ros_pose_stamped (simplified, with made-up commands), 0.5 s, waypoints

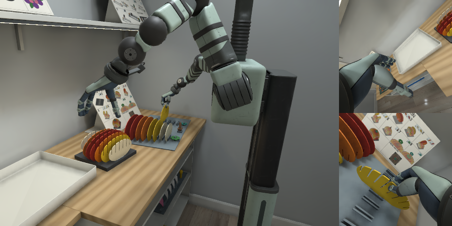R 437 -622 125, 2 18 -98, 100 -7 0, 0, tips 13 34 104, 19 45 106, 6 45 105, -8 34 52. L 440 348 386, 0 0 -100, -100 0 0, 81, tips 13 10 103, 18 -89 104, 3 -89 105, -11 -90 102. Base. Camera 142 951 607, 16 -94 -31, -98 -18 4
right_pose: {position: {x: 0.4373, y: -0.6224, z: 0.1253}, orientation: {x: -0.728, y: -0.680, z: -0.067, w: 0.061}}
right_gripper: {position: 0.0000}
right_thumb: {thumb_x: 0.0129, thumb_y: 0.0344, thumb_z: 0.1041}
right_index: {index_x: 0.0192, index_y: 0.0452, index_z: 0.1055}
right_middle: {middle_x: 0.0060, middle_y: 0.0451, middle_z: 0.1053}
right_ring: {ring_x: -0.0080, ring_y: 0.0341, ring_z: 0.0516}
left_pose: {position: {x: 0.4399, y: 0.3481, z: 0.3857}, orientation: {x: 0.707, y: -0.707, z: -0.001, w: 0.000}}
left_gripper: {position: 0.0806}
left_thumb: {thumb_x: 0.0126, thumb_y: 0.0103, thumb_z: 0.1033}
left_index: {index_x: 0.0177, index_y: -0.0890, index_z: 0.1043}
left_middle: {middle_x: 0.0034, middle_y: -0.0895, middle_z: 0.1053}
left_ring: {ring_x: -0.0105, ring_y: -0.0901, ring_z: 0.1021}
base: {forward: 0.0000, left: 0.0000, turn_left: 0.000}

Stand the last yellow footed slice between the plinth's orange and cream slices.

right_pose: {position: {x: 0.4374, y: -0.6210, z: 0.2199}, orientation: {x: -0.731, y: -0.676, z: -0.068, w: 0.064}}
right_thumb: {thumb_x: 0.0149, thumb_y: 0.0496, thumb_z: 0.0982}
right_index: {index_x: 0.0180, index_y: 0.0370, index_z: 0.1023}
right_middle: {middle_x: 0.0050, middle_y: 0.0378, middle_z: 0.1019}
right_ring: {ring_x: -0.0080, ring_y: 0.0341, ring_z: 0.0490}
left_pose: {position: {x: 0.4397, y: 0.3494, z: 0.3854}, orientation: {x: 0.707, y: -0.707, z: 0.000, w: 0.001}}
base: {forward: 0.0000, left: -0.0002, turn_left: -0.001}
